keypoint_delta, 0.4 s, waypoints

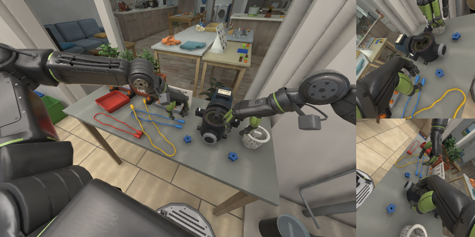R 205 330 261, 0 100 0, -88 0 47, 26, tips 16 28 124, 24 69 125, 6 68 125, -10 40 66, -21 39 60. L -2 347 353, 0 100 0, -87 0 -50, 28, tips 15 -25 124, 24 -68 125, 6 -67 125, -10 -41 66, -22 -39 59. Base. Head 24 46. Camera 481, 0 72 69, 100 0 0

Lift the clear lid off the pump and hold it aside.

R461467577506499499493499499t499495501i500501501m500501501r500500500l500500500 L467450527505501521495501483t500491499i500504500m500505499r500500499l500500500 B500500500
